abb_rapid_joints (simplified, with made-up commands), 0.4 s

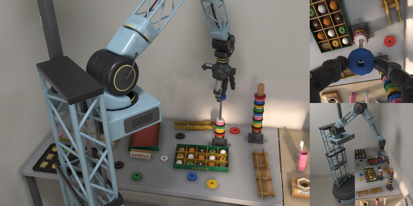R joints -10 50 4 103 -8 27 -10, 701 155 1074, 0 0 -100, 87 50 0, 43, tips 0 -35 176, 30 97 176, 0 32 178, -30 97 176. Torso joints 818. Base. Camera -409 -1048 2009, 44 74 -51, 84 -54 -6
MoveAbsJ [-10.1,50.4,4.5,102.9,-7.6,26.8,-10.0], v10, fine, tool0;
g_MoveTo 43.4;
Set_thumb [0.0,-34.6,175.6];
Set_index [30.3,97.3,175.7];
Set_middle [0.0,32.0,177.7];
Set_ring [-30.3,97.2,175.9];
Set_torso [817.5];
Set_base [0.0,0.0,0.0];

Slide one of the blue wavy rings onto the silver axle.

MoveAbsJ [-11.2,53.0,3.4,102.2,-8.0,24.6,-9.2], v80, fine, tool0;
g_MoveTo 28.6;
Set_thumb [0.0,-26.3,173.8];
Set_index [30.3,97.0,175.8];
Set_middle [0.0,20.3,174.9];
Set_ring [-30.3,97.1,176.0];
